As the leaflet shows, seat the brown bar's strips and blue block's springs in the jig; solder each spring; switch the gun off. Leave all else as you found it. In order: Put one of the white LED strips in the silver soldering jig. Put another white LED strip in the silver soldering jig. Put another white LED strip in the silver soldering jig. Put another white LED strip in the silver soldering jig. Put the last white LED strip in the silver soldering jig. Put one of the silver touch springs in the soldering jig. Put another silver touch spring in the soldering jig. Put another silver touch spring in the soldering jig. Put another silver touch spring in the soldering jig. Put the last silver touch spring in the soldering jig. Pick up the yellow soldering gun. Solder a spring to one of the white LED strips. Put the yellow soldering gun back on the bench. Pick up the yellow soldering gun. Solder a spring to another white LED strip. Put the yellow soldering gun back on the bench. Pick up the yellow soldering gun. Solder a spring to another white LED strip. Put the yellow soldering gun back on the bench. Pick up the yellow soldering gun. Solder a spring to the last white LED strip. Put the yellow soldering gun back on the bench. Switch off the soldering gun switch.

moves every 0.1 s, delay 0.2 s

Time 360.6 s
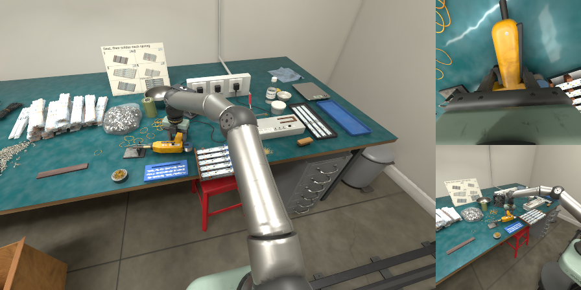C545 R453657414492600499598508483057e515578347

hold
hold
R500500500
R499501500500500500510
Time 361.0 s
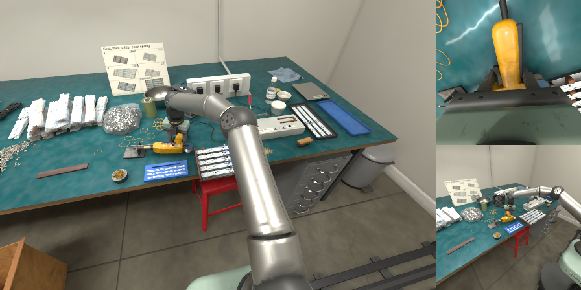C545 R453658414491600499598508483057e515578347

R497501500500500500506
R498500501500500499506
R498500501
R499500500
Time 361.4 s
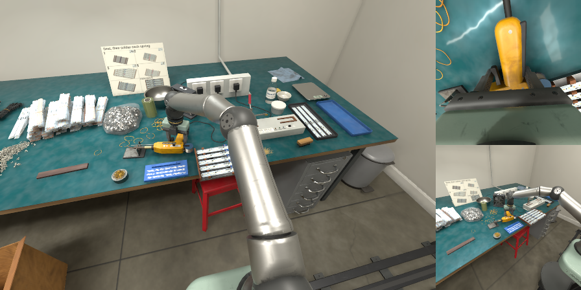C545 R452658414491600499598509483065e515579347

hold
hold
R501500500
R502500500500500500492e504502501
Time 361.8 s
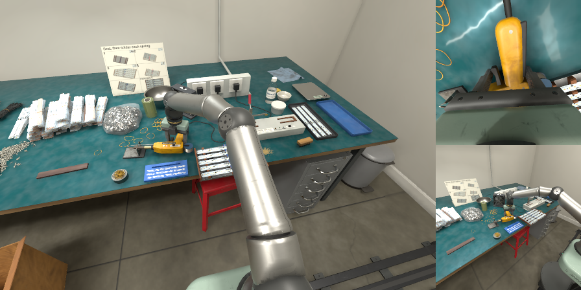C545 R452658414492600499598508483071e514579347

R502500500
R503501499
hold
hold
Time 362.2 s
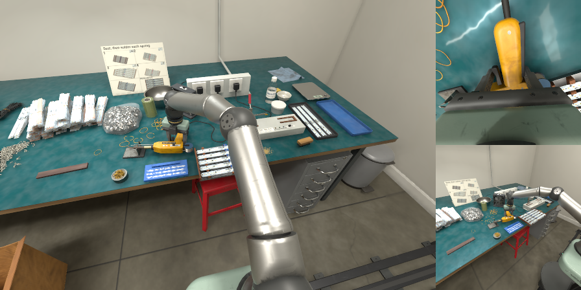C545 R452658414492600499598508483064e515579348

hold
R501500500500500500490
R501500500500500500490
R500500500500500500490
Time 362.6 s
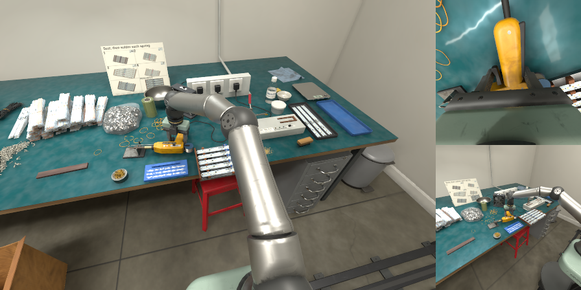C545 R453658413492600499598508483064e515579348

R500500500500500500490
R500500500500500500490
hold
hold
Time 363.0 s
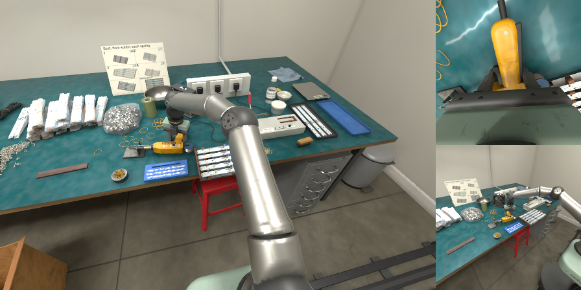C545 R453658413492600499598508483057e516578348

hold
hold
hold
hold
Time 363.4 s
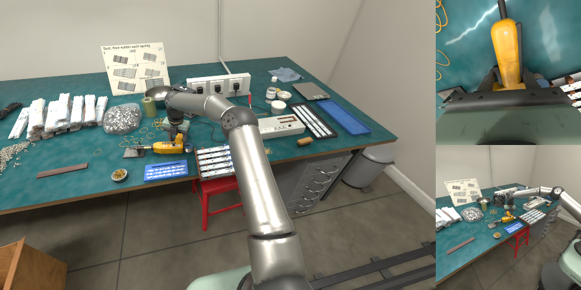C545 R453658413491600499598508483057e516578348

hold
R500499500
R500494500
R500486500
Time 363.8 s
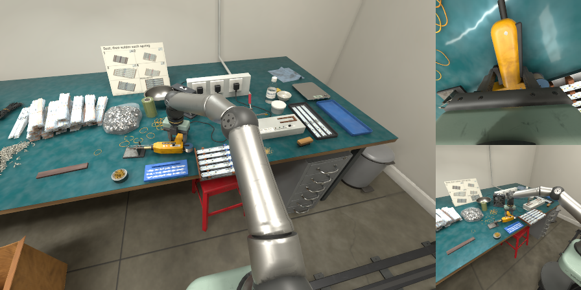C545 R453658413492600499598508483057e516578348

R501475501
R505467502501499498500
R518461505503497493500
R532457508505495489500
